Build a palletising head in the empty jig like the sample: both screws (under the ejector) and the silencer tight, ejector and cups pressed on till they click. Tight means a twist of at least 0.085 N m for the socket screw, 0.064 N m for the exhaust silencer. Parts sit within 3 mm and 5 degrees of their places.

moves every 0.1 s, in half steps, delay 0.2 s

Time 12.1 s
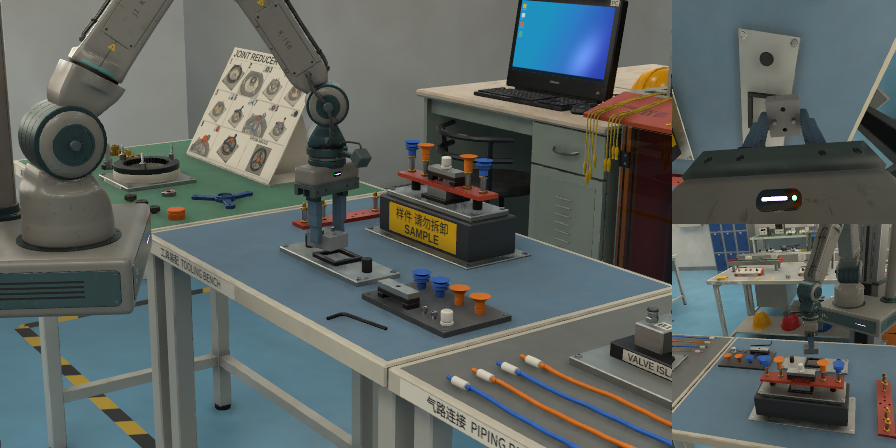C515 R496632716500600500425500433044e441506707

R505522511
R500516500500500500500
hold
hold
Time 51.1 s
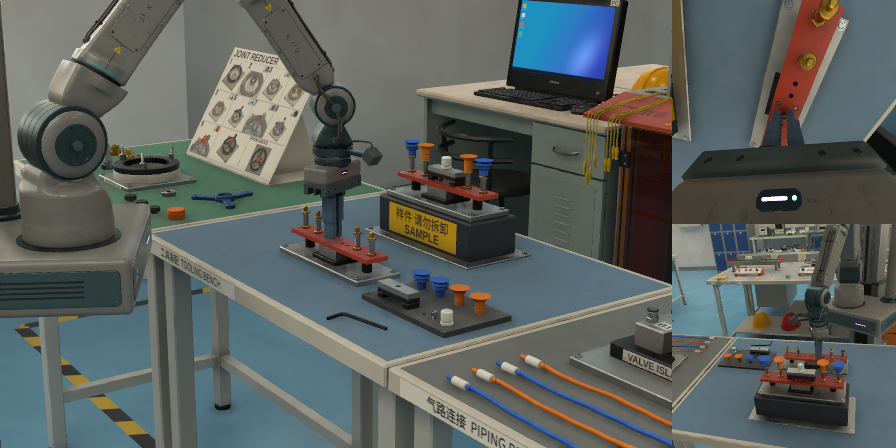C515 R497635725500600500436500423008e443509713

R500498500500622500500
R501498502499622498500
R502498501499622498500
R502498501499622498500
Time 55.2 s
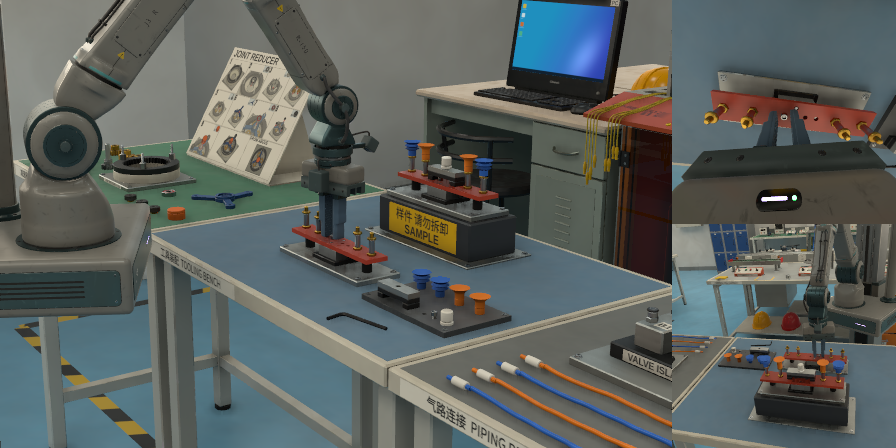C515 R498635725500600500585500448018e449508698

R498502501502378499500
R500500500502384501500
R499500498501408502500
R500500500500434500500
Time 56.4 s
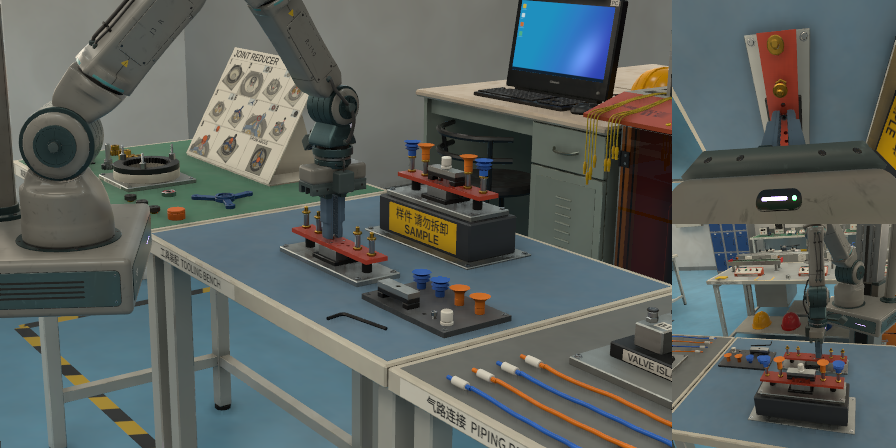C515 R498635725500600500583500555008e453510688

hold
R500500500500530500500
R500500500500574500500
R500500500499610498500
R500500500499620498500
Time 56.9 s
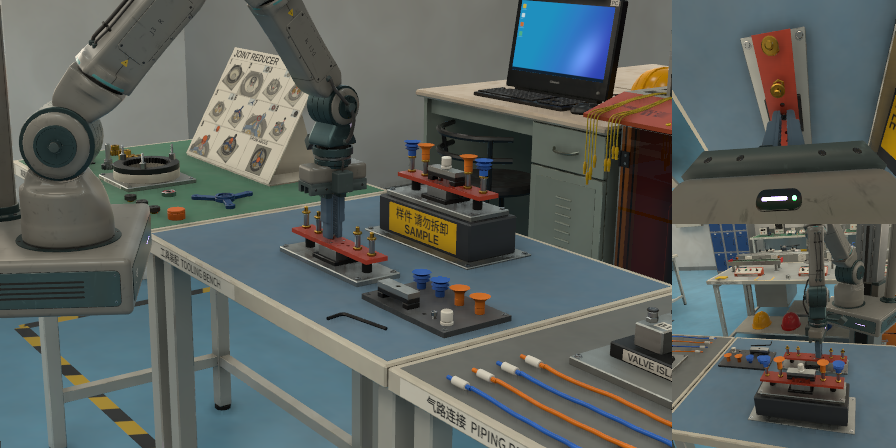C515 R498635725500600500593500536008e452510690

R500500500498622501500
R500500500498622501500
R500500500498622501500
R500500500499622498500
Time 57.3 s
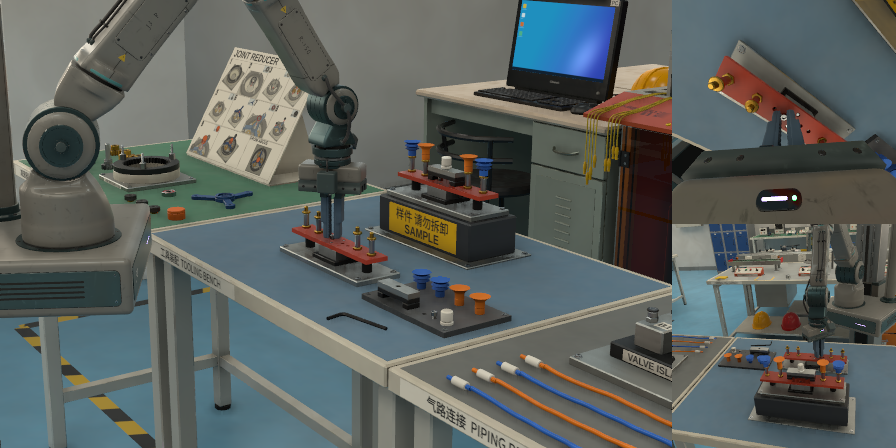C515 R497635725500600500589500454008e449509698

R500500500499622498500
R500500500499622498500
R500500500500622500500
R500500500500622500500
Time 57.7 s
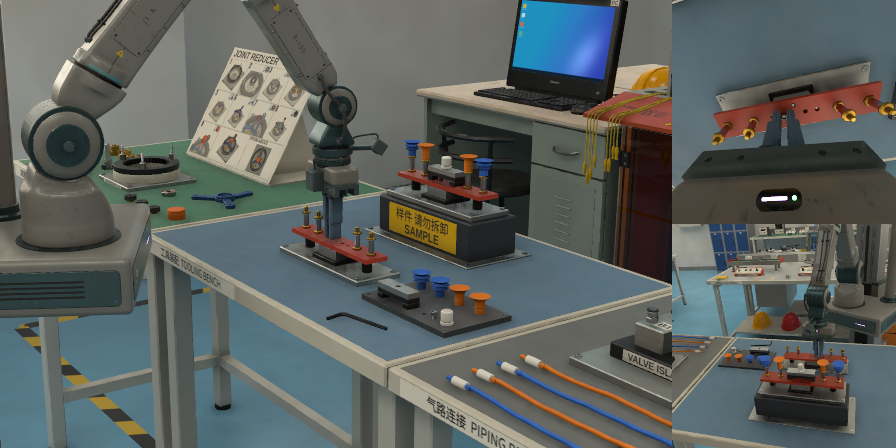C515 R497635725500600500525500403008e446508706

R500500500500620500500
R500498500499620498500
R500498500499622498500
R500498500499622498500
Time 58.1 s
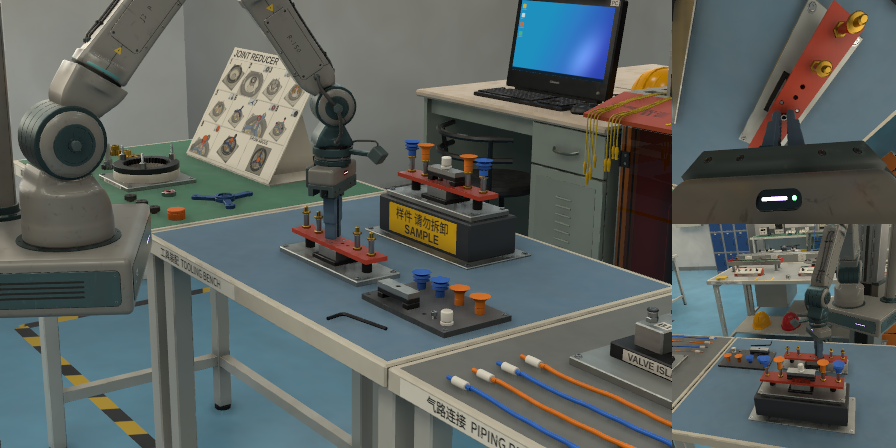C515 R497635726500600500445500416008e443509713

R501498502499622498500
R501498502499622498500
R501498502499622498500
R501498502501620498500
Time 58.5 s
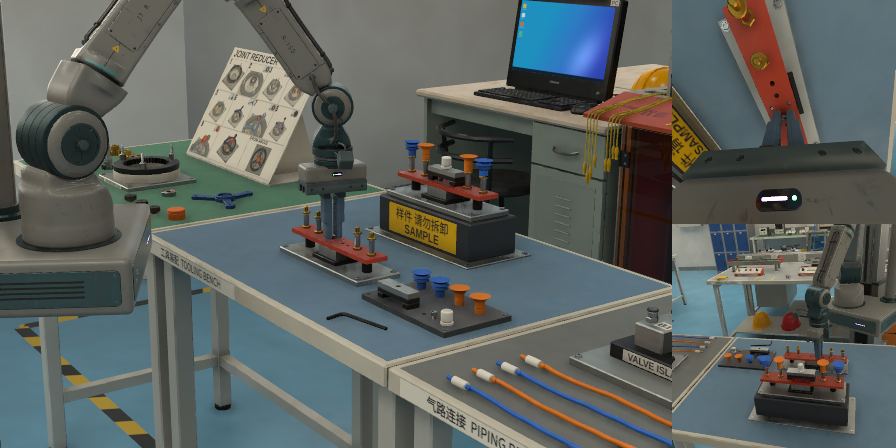C515 R497635726500600500401500486008e439511722

R502498501501620498500
R502498501499622498500
R502498501499622498500
R501498502499622498500
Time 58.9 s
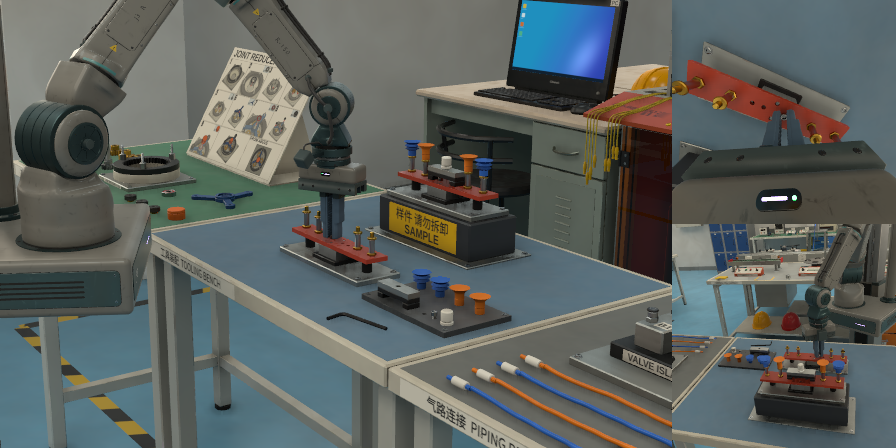C515 R497635726499600500423499564008e436514730

R501498502501606498500
R501498502501580498500
R501498502499548498500
hold
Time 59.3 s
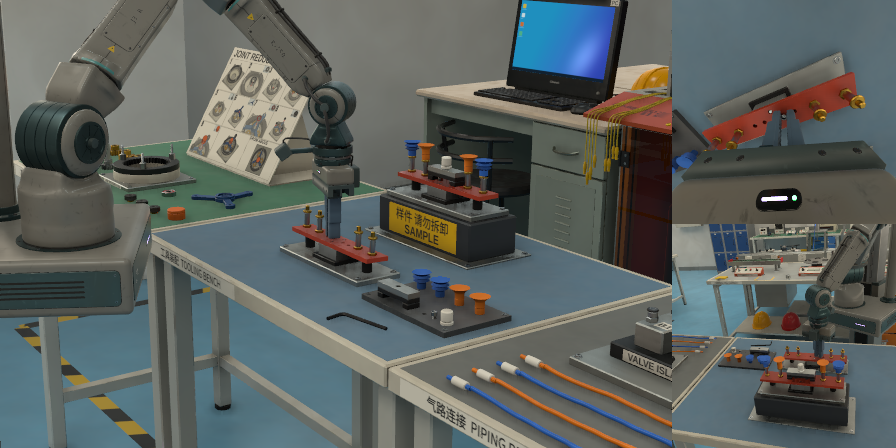C515 R497635726500600500485500599008e433518738

R500498500500506500500
R500498500502500499500
hold
hold
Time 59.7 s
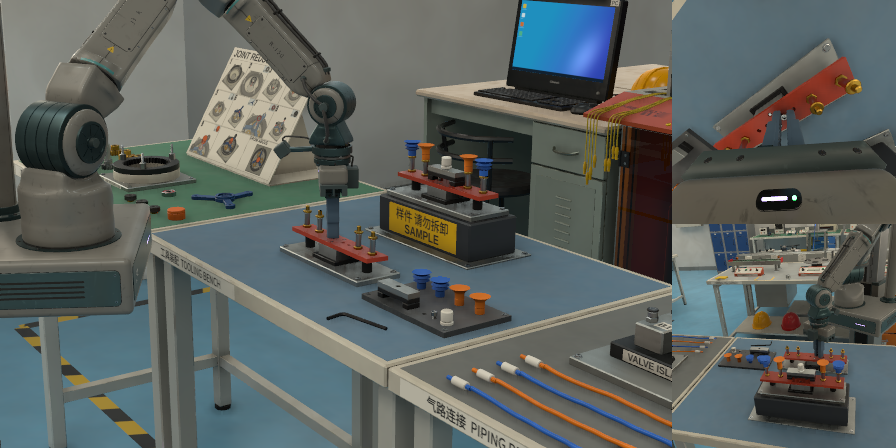C515 R497635726500600500495500600008e432519739

R500498500500498500510
hold
hold
hold
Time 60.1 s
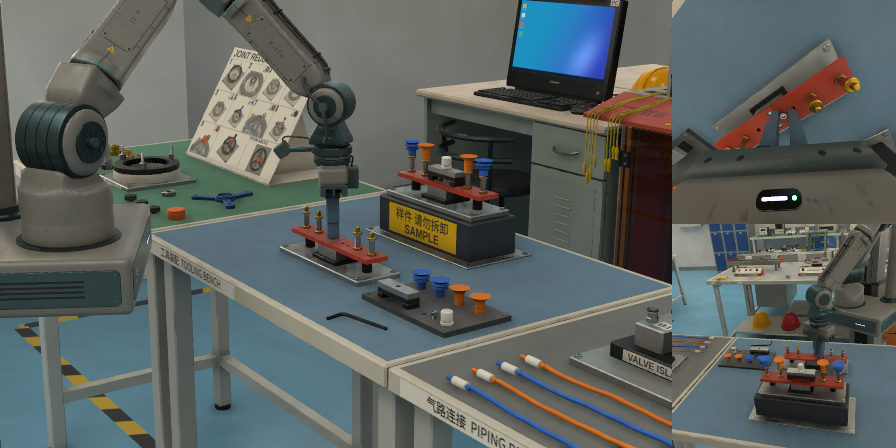C515 R497635726500600500494500600018e432518739

R500500500500490500500
R500500500500450500500e507492488
R499500498501406502500
R499502498501382502500
R501502498501378502500
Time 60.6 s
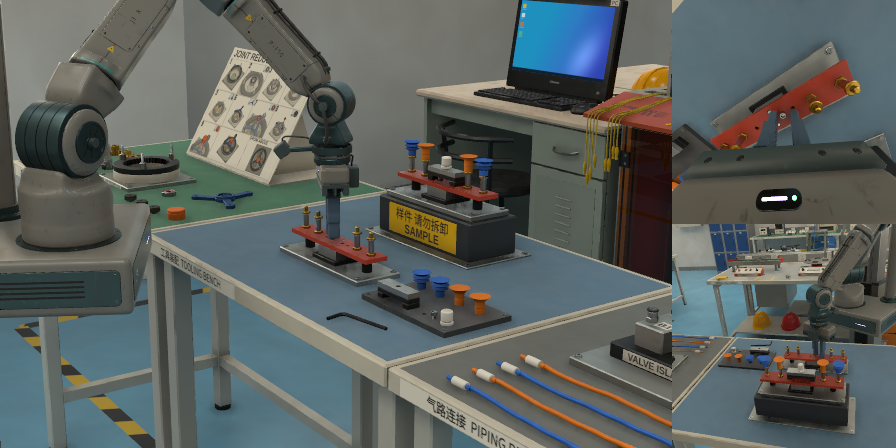C515 R497635726500600500473500596018e434517736

R500500500498378501500
R500500500500378500500
R500500500501378502500
R499500498501378502500
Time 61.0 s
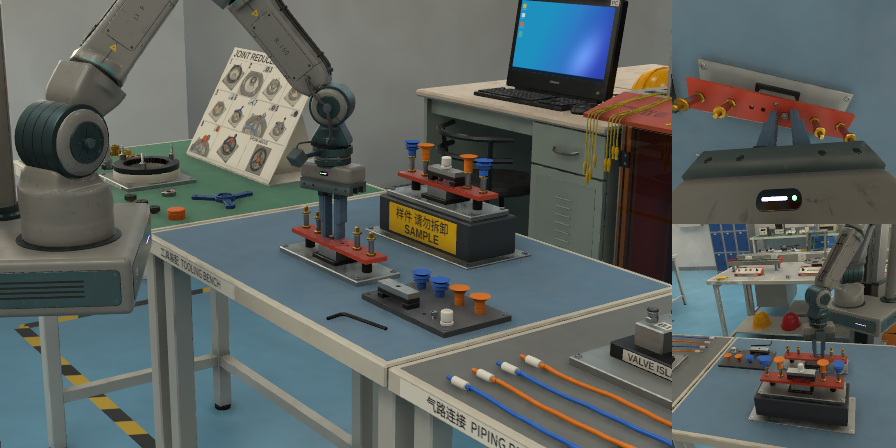C515 R497635726500600500410500544018e437512727

R500500500501378502500
R498500501501378502500
R500500500500380500500
R500500500500380500500
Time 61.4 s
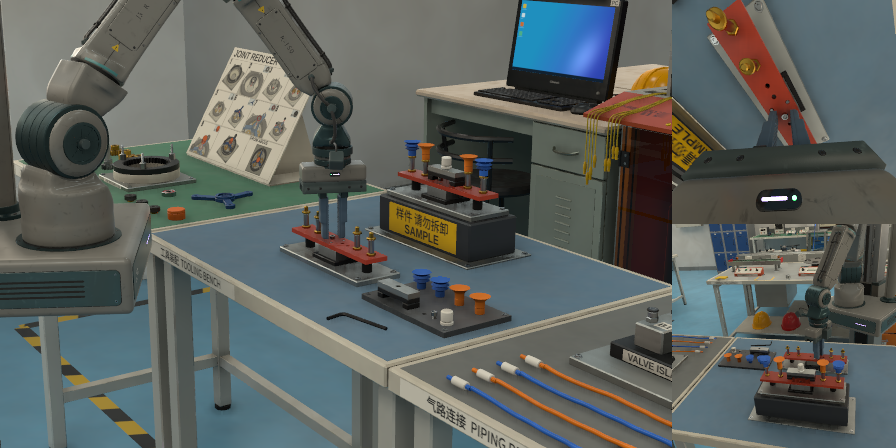C515 R497635726500600500407500463018e441510718

R500500500501378502500
R500500500501378502500
R499500498501378502500
R499500498500378500500
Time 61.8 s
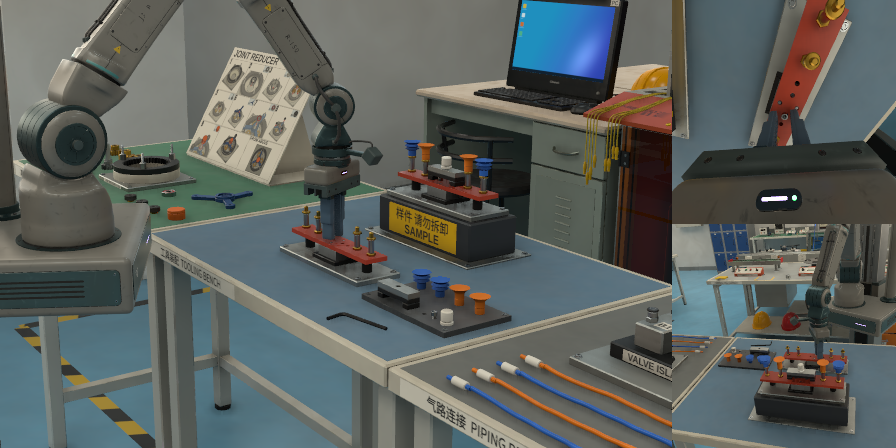C515 R497635726500600500466500406018e444509710

R500500500500378500500
R500502500500378500500
R498500501501380502500
R499500498501380502500e513504467
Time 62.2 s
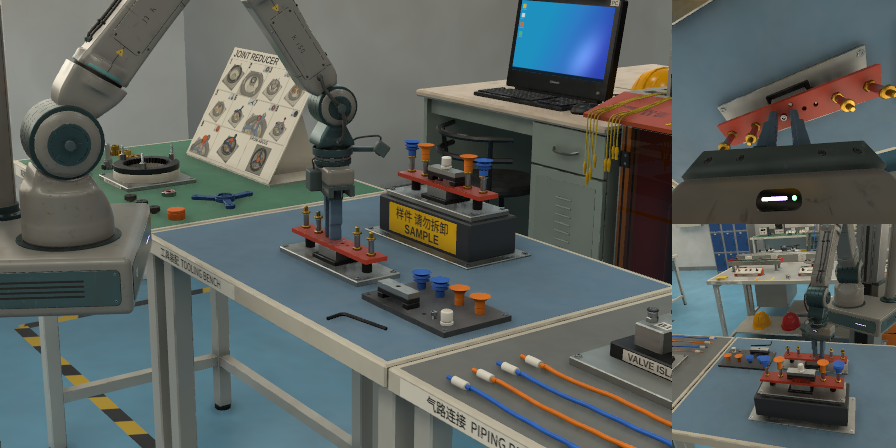C515 R498635726500600500548500412018e447508702

R500500500501378502500
R500502500500378500500
R500500500502378499500
R499500498502384501500
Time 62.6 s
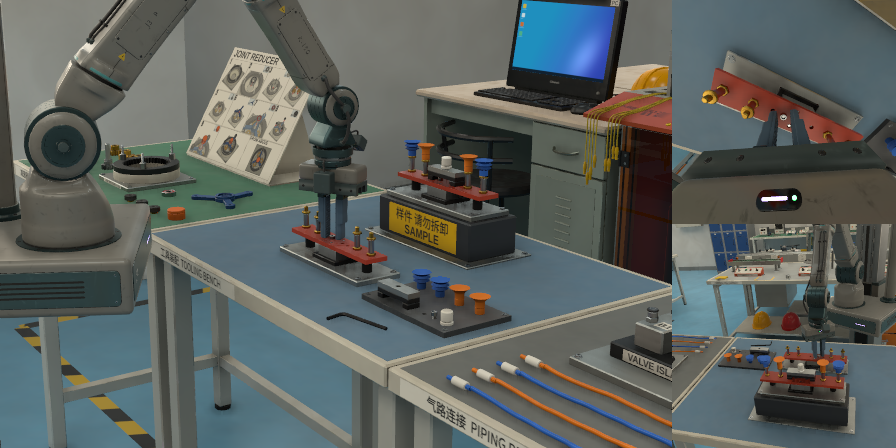C515 R497635725500600500597500477018e450509695

R498500501501406502500
R500500500500434500500
R501500502500466500500
hold
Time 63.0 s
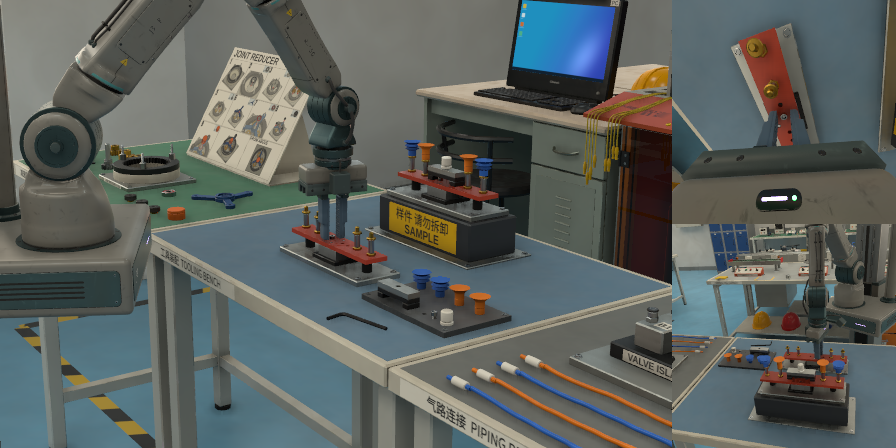C515 R498635725500600500588500547018e453510689

hold
hold
R499500498500500500482
hold
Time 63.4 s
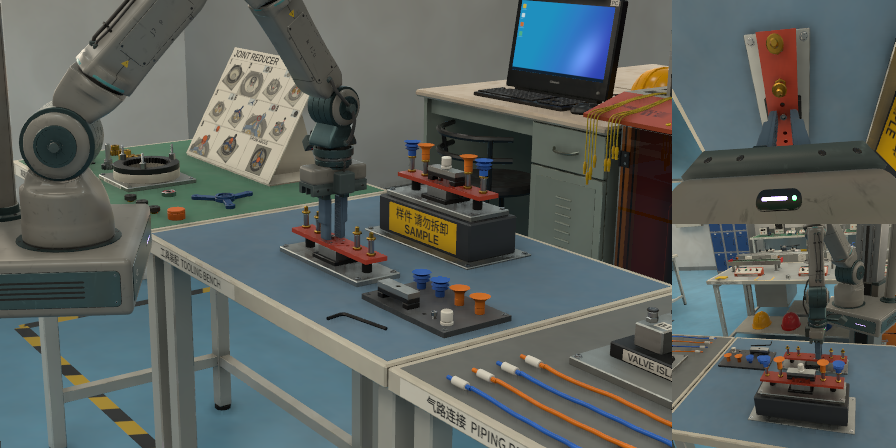C515 R498635725500600500583500555018e453511688

R500500500
hold
hold
R500500500499530498500
R500500500499574498500
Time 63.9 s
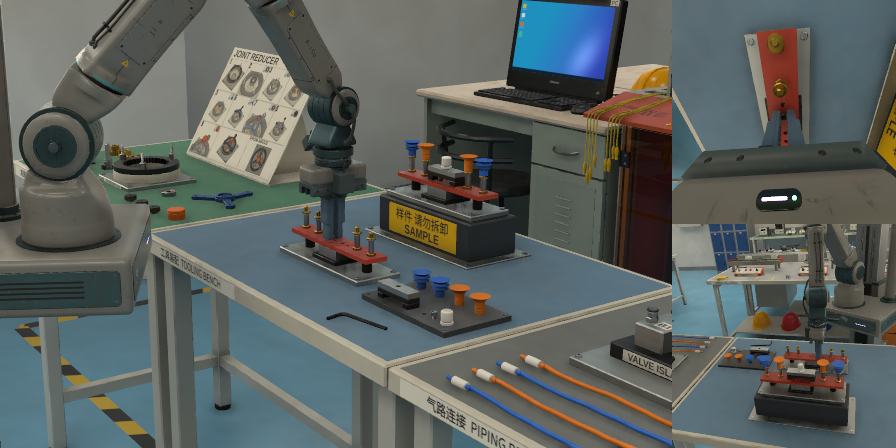C515 R498635725500600500583500555008e453511688

R500500500499606498500
R500500500500618500500
R500500500500618500500
R500500500500618500500
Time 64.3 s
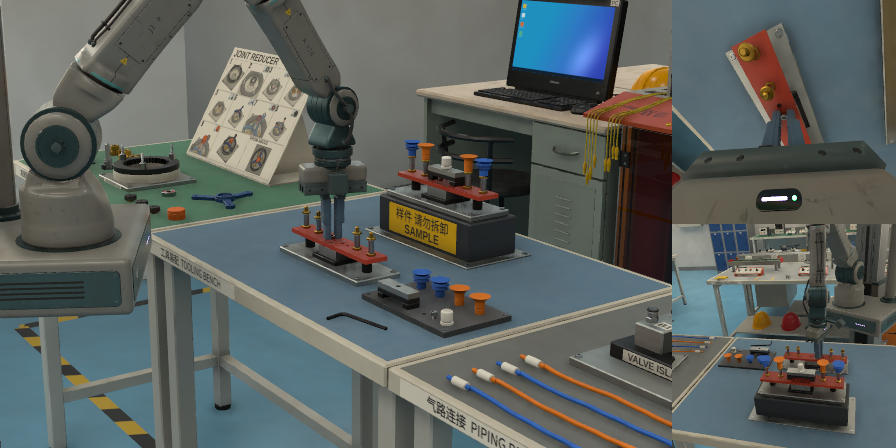C515 R497635725500600500600500507008e451509694

R500500500498618501500
R500498500498620499500
R500498500498620499500
R500498500499618498500
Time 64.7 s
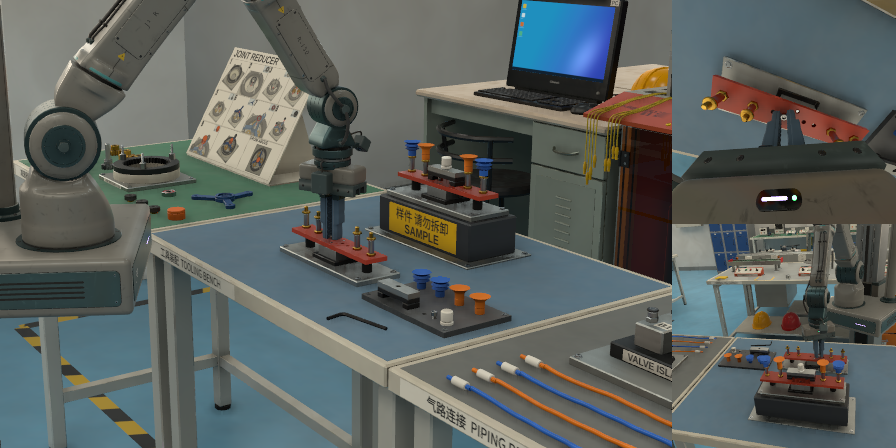C515 R497635725500600500573500432008e448509702

R500498500500618500500
R500498500499618498500
R500498500499620498500
R500498500499620498500
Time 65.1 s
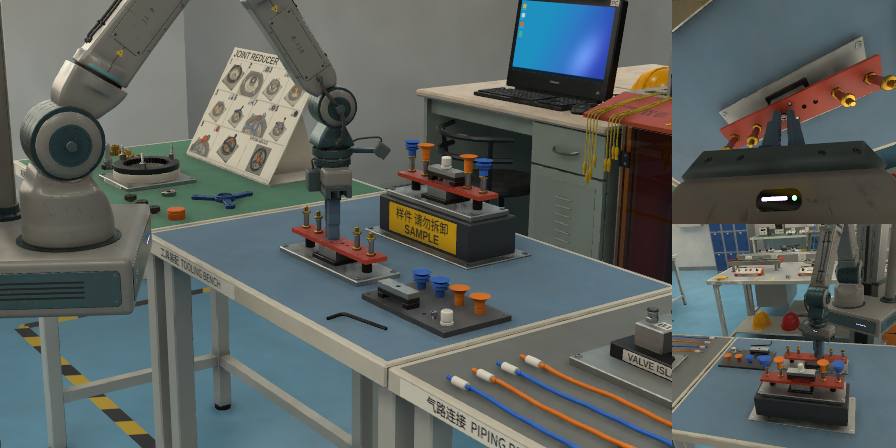C515 R497635725500600500510500400008e445509707

R502498499499618498500
R502498499499618498500
R500498500499618498500
R501496502499618498500
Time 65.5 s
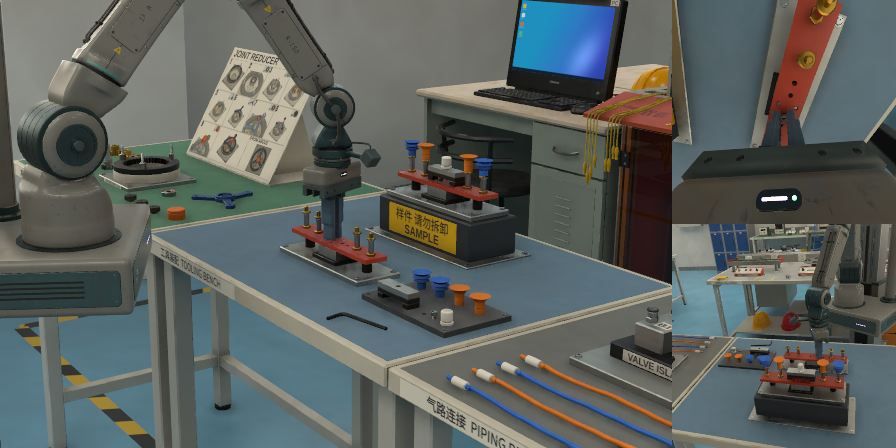C515 R497636726500600500427500432008e441510717

R501496502499618498500
R502496499501620498500
R500498500501610498500
R500498500499596498500
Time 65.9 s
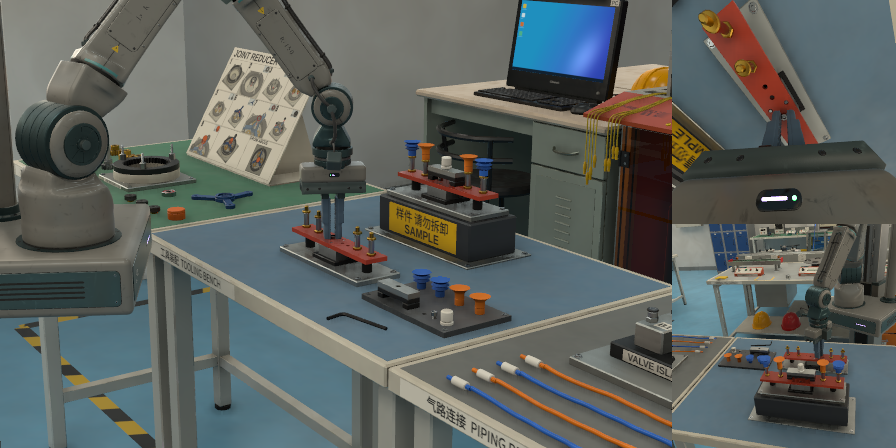C515 R497636726500600500400500497008e439512723

R500498500499580498500
R501496502499566498500
R501496502499552498500
R500496500500542500500
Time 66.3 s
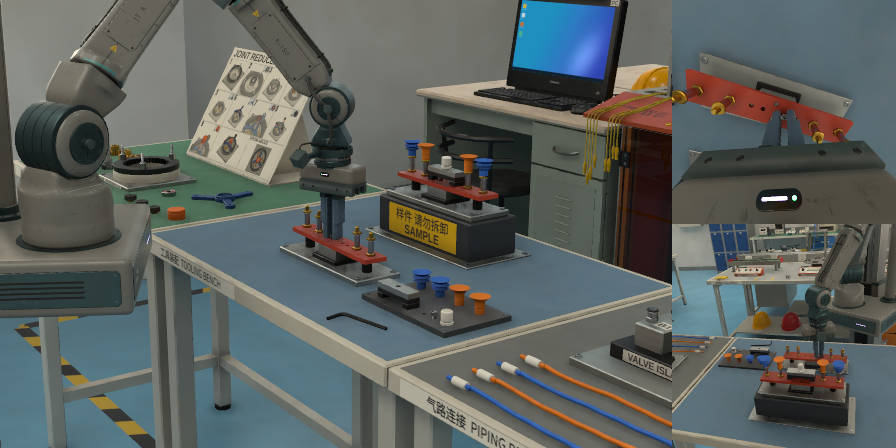C515 R497636726500600500421500561008e436514730

R500498500502530499500
hold
R498498501500504500500
hold
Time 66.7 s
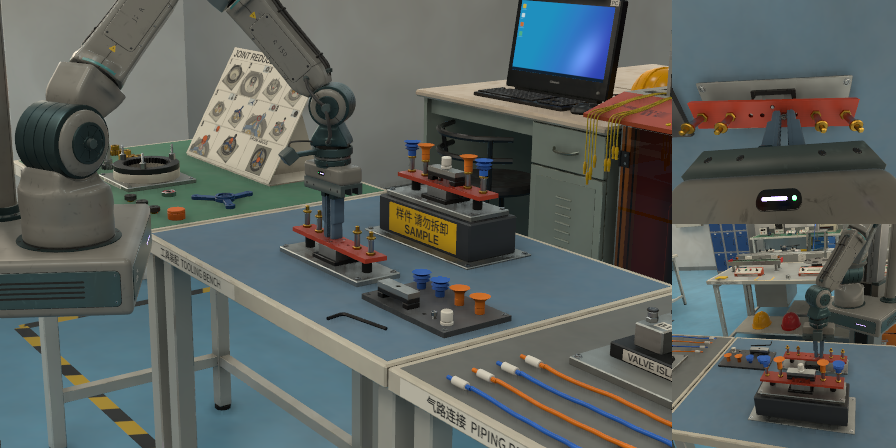C515 R497636726500600500444500583009e435515733

hold
R498498501500524500500
R498498501500544500500
R498498501500548500500
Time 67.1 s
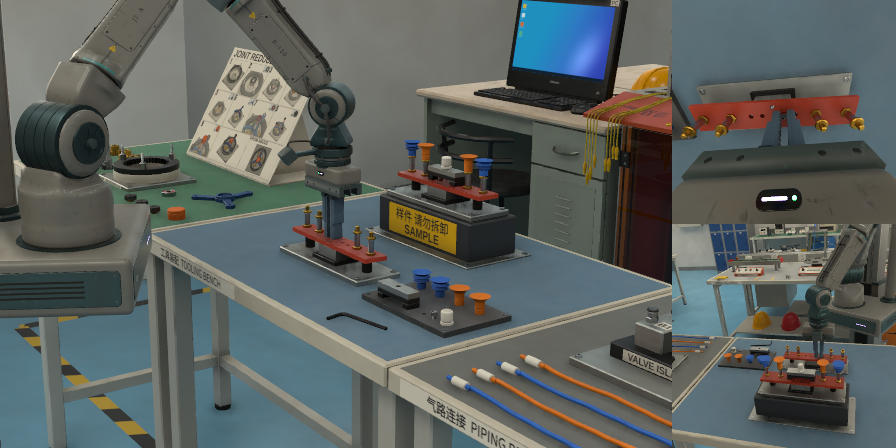C515 R497636726500600500445500583009e435516734

R500498500500536500500
R500498500500522500500
hold
hold
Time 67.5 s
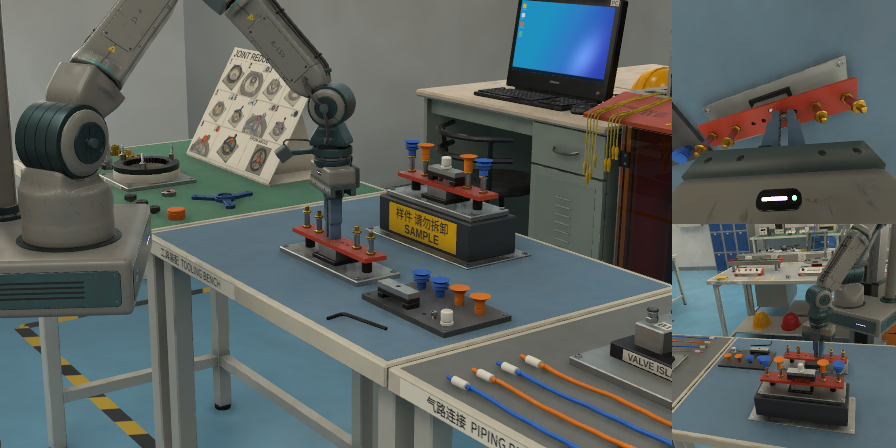C515 R497636726500600500471500596009e434518737

hold
R498496501502522499500
R498496501502544499500
R498496501500548500500
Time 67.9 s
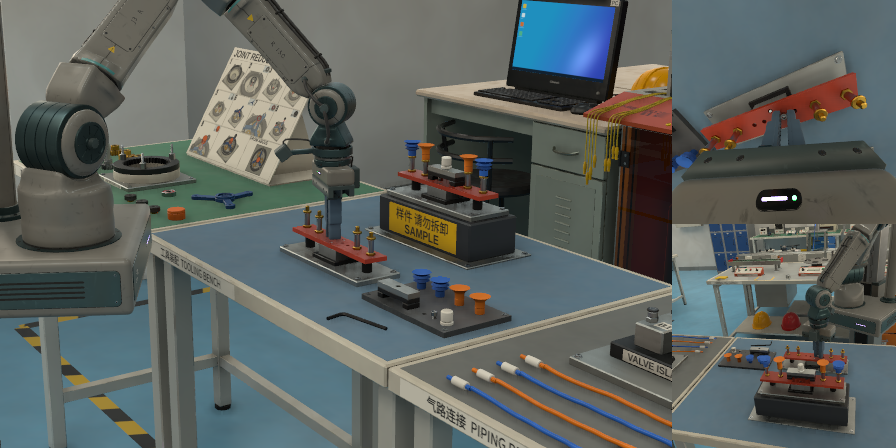C515 R497636726500600500473500596009e433518737

R501498502500538500500
R501498502500520500500
hold
hold
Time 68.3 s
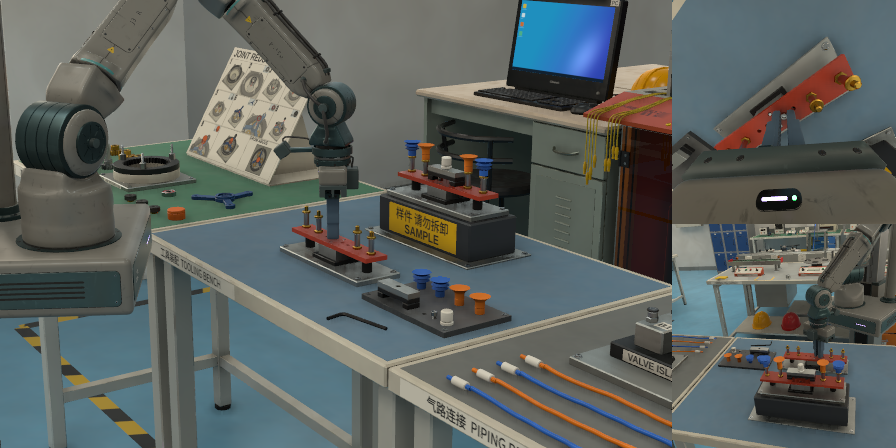C515 R497636726500600500503500600008e432520740

R498496501500500500510
R498496501500500500509
R500498500
hold
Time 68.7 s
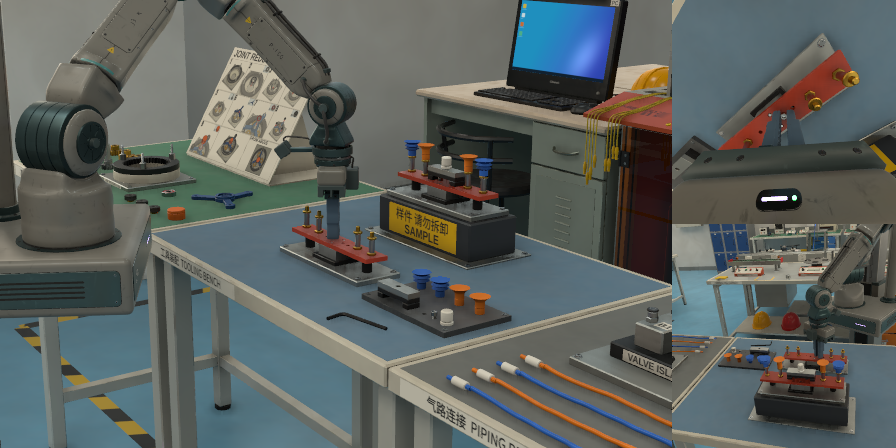C515 R497635726500600500504500600018e432519740

R500502500500492500500
R500500500500456500500
R499500498500418500500
R501500498501394502500
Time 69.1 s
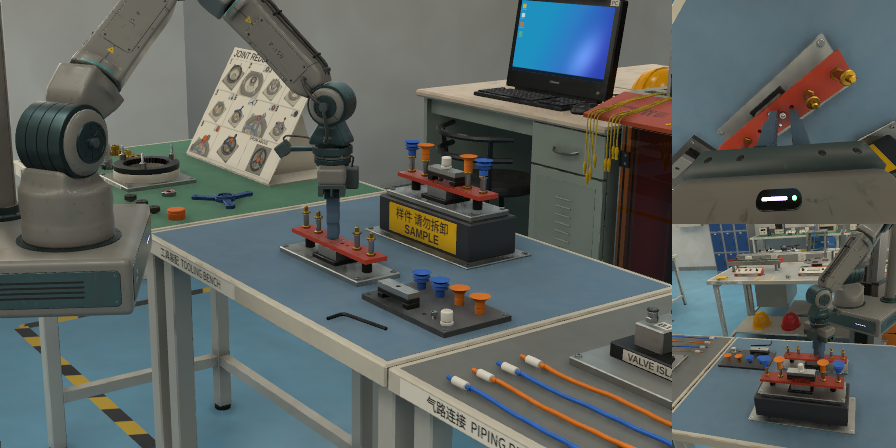C515 R497635726500600500500500600017e432519739

R499500498501388502500e516480464
R500498500501388502500
R498500501500388500500
R500500500500388500500
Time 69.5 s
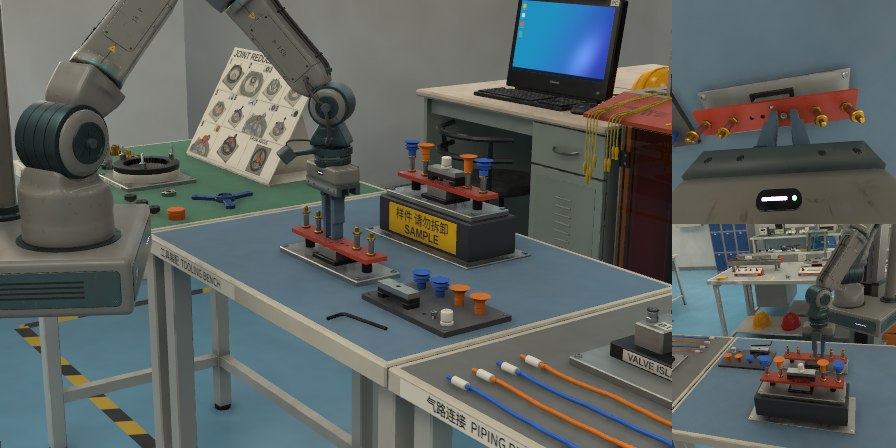C515 R497635726500600500434500575017e435515732

R499500498501390502500
R499498498499390502500
R500500500500392500500
R500500500500412500500
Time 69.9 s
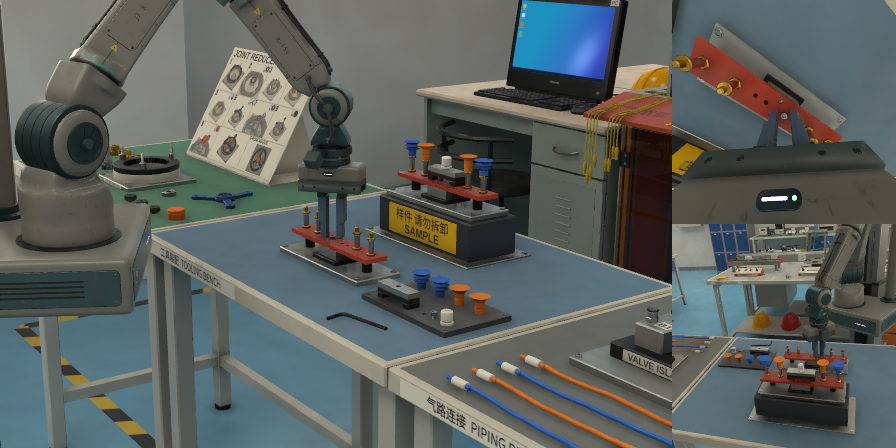C515 R497635726500600500400500509017e439511724

R500500500501438502500
R500500500501468502500
R500500500500488500500
hold
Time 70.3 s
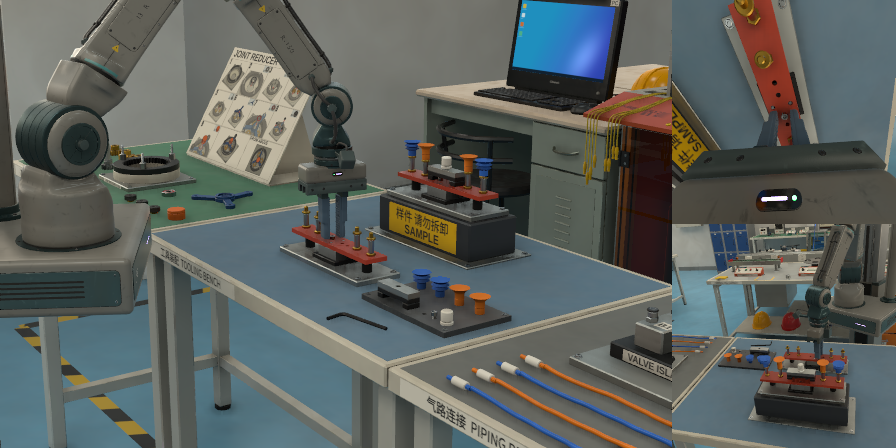C515 R497635726500600500411500455017e441510719

R500498500500500500500
hold
R500500500
R500500500500500500483
hold
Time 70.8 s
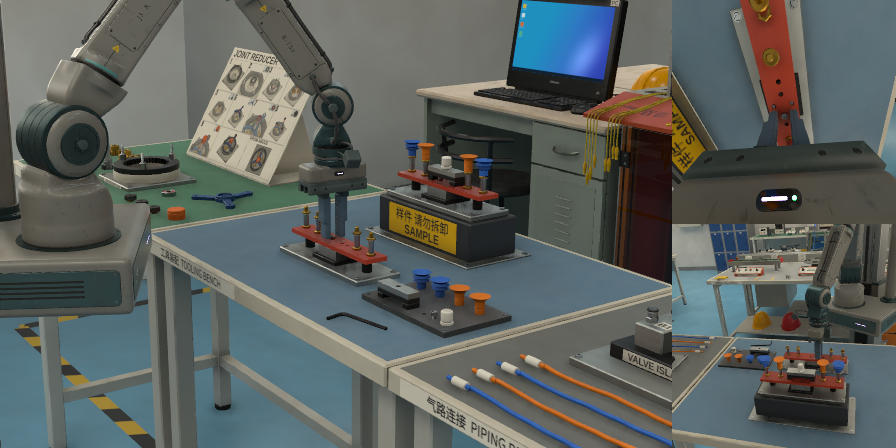C515 R497635726500600500412500453017e441510719

hold
hold
R500500500500520500500
R500500500499554498500
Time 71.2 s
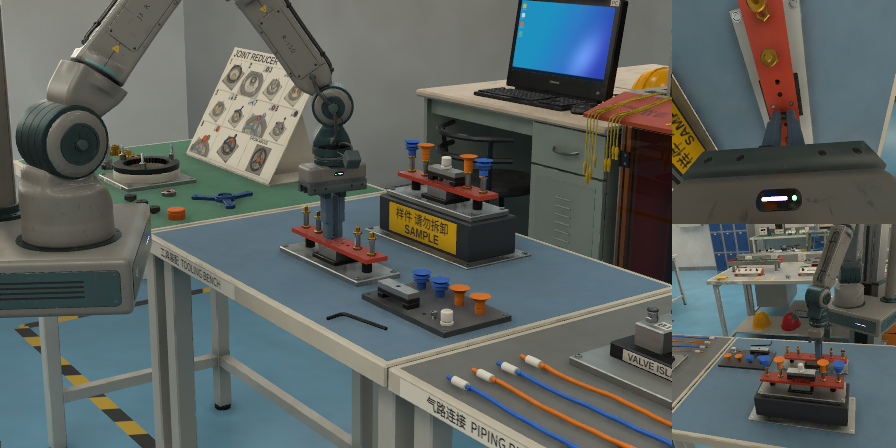C515 R497635726500600500412500453008e441510719

R500498500499574498500
R501498502499574498500
R501498502500564500500
R501498502502554499500
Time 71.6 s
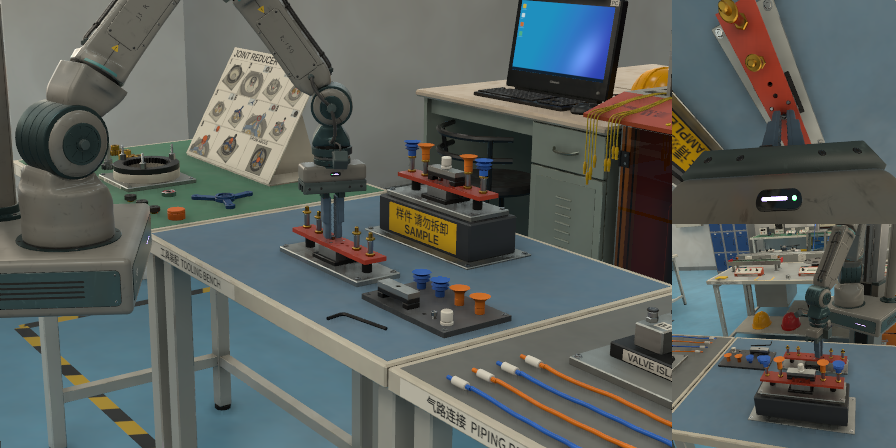C515 R497635726500600500402500480008e439511722

R501498502502544499500
R500498500499536498500
R500498500499524498500
hold
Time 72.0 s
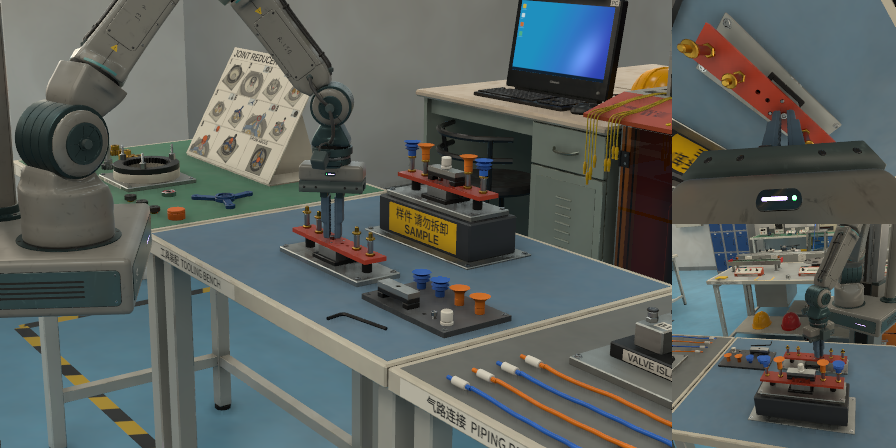C515 R497635726500600500402500521009e438512726

R500498500500504500500
hold
hold
R500498500502524499500
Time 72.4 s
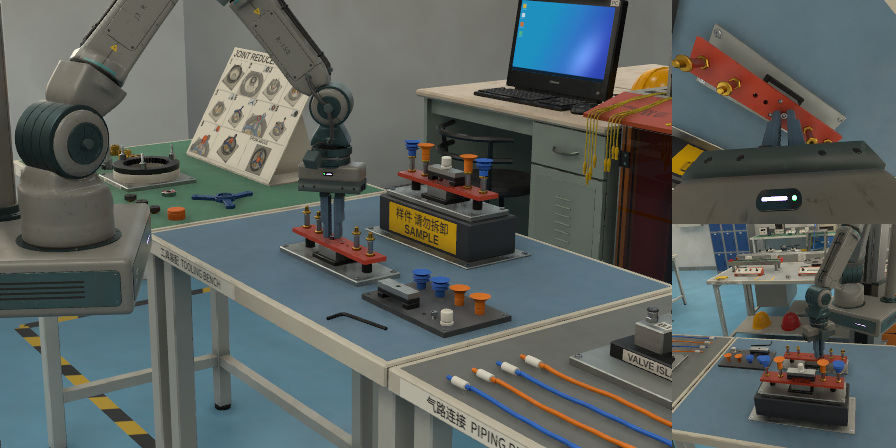C515 R497635726500600500404500529009e437512727

R500498500502544499500
R500498500500548500500
R500498500499536498500
R500498500499522498500
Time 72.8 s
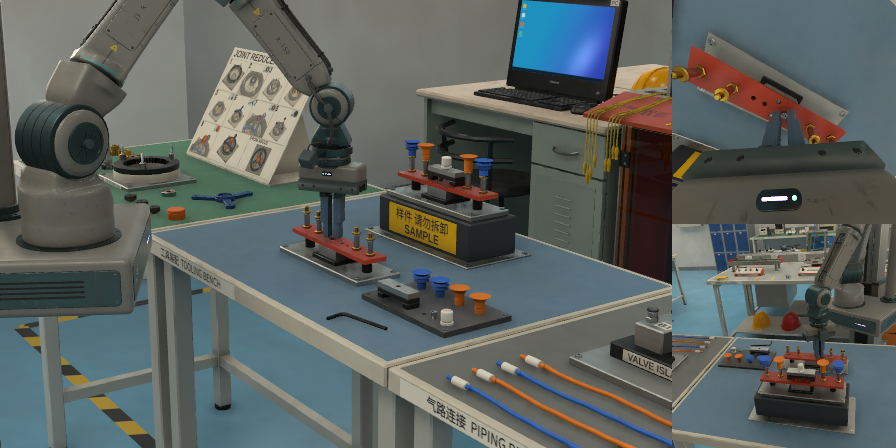C515 R497635726500600501409500543009e437513728

hold
hold
hold
R500498500500522500500
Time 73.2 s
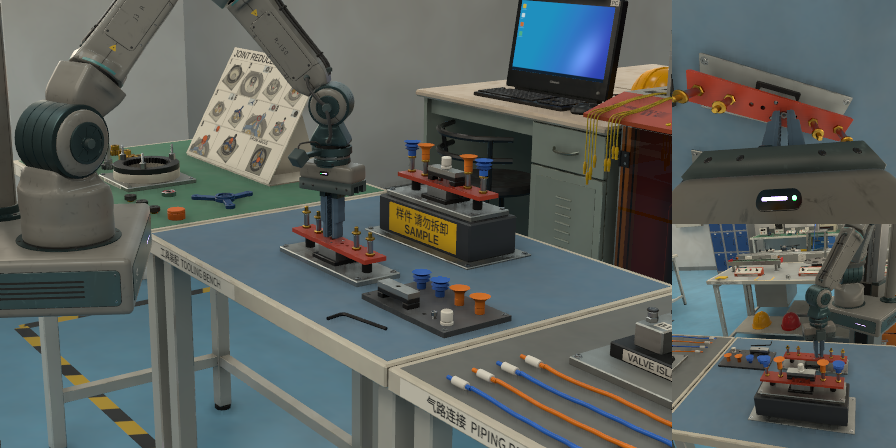C515 R497635726500600500418500558009e436514730

R500498500500544500500
R500498500500548500500
R499498498500536500500
R500498500500520500500
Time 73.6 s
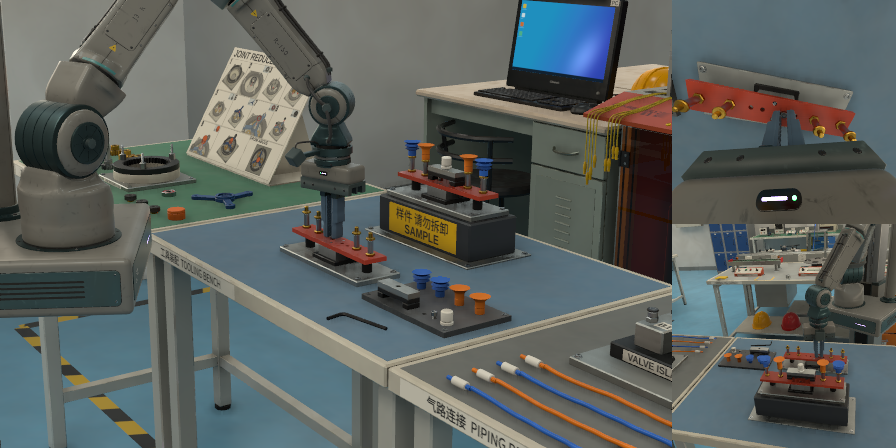C515 R497635726500600500431500572008e435515732

hold
hold
R498498501500524500500
R498498501499544498500
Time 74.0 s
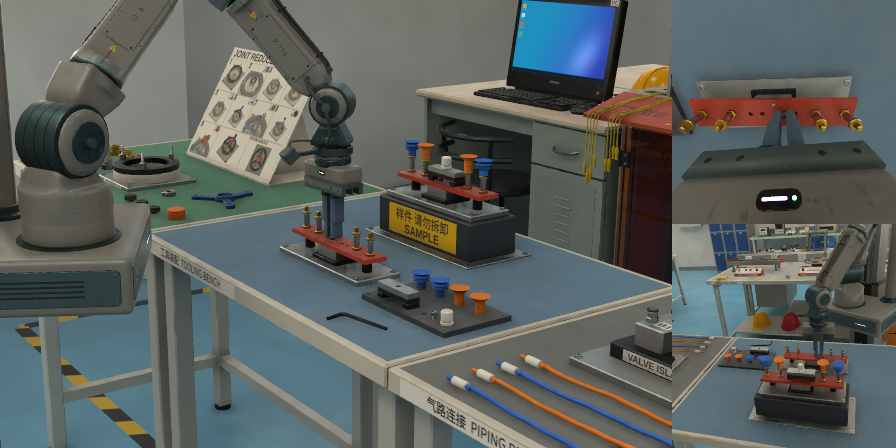C515 R497635726500600500440500580008e435515733

R498498501499548498500
R498498501500538500500
R498498501501522502500
hold
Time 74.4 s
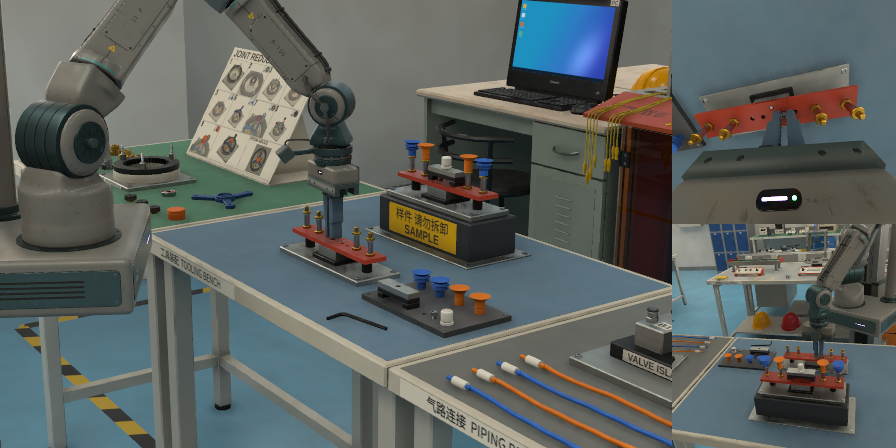C515 R497635726501600500461500592008e434517736

R498498501500502500500
hold
hold
R496498501500500500514
hold
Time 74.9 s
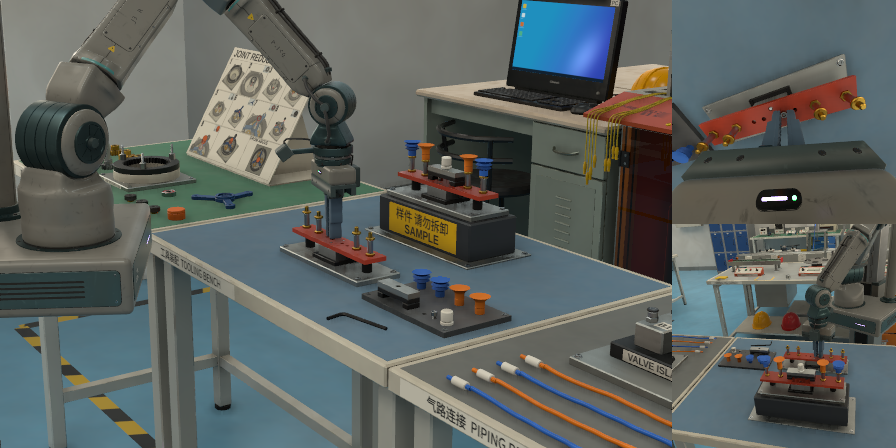C515 R497635726500600500468500595008e434517736

hold
hold
R501492498
R501476498
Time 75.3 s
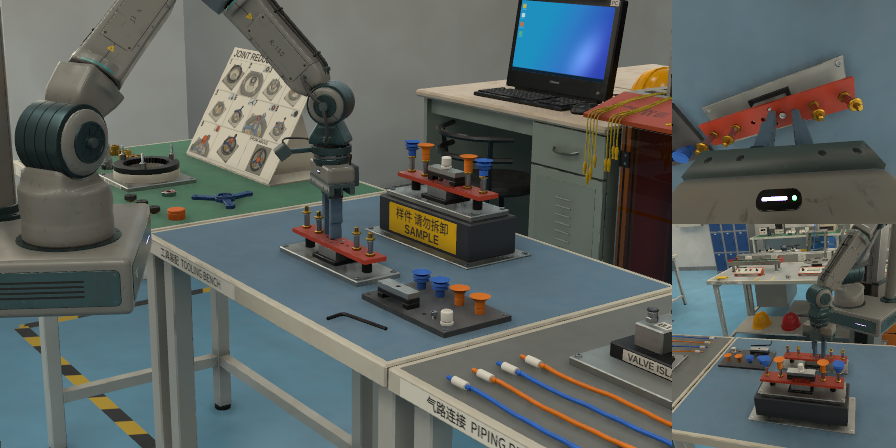C515 R497635726500600500468500595022e433517736

R508454485500488500500
R519438461501464502500
R535440429501438502500
R548458404501414502500
